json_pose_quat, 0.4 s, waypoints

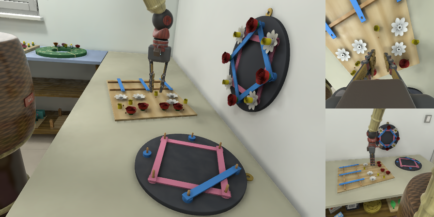R 645 188 861, 0 -1 -100, 97 -23 0, 27. Base. Camera 513 -656 1161, 18 89 -42, 98 -15 10
{"arm": {"position": [0.645, 0.188, 0.861], "rotation": [0.004, 0.785, 0.619, -0.006], "gripper": 0.027}, "base": [0.000, 0.000, 0.000]}

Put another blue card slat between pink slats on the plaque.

{"arm": {"position": [0.619, 0.338, 0.861], "rotation": [0.003, 0.695, 0.719, -0.004]}}
